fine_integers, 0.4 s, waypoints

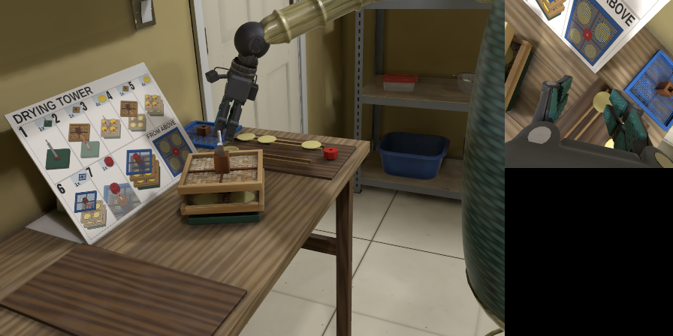R 851 -177 102, 29 23 -93, 64 -77 1, 66. Camera 1 714 560, 59 -69 -43, -78 -63 -7
85089,-17665,10202,-27907,-10109,-5453,6578

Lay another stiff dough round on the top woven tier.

89122,-20510,6403,-28138,-10260,-4974,6578
